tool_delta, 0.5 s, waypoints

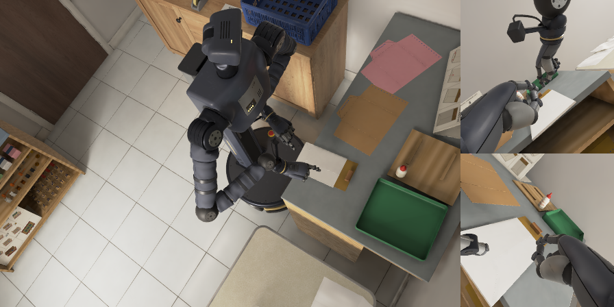R -81 1600 522, 18 98 -2, 97 -18 -15, 0, tips 33 78 95, 29 109 122, 6 40 64, -10 38 58, -22 37 54. L -137 1592 670, 39 80 -46, -53 60 60, 0, tips 32 -78 95, 29 -110 122, 5 -40 64, -10 -38 58, -22 -38 54. Base. Camera 2454, -23 90 37, 97 25 0

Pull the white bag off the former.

R520693506514495537500t500500500i500500500m500500500r500500500l500501500 L504500484516504506500t500500500i500500500m500500500r500500500l500500500 B500500500
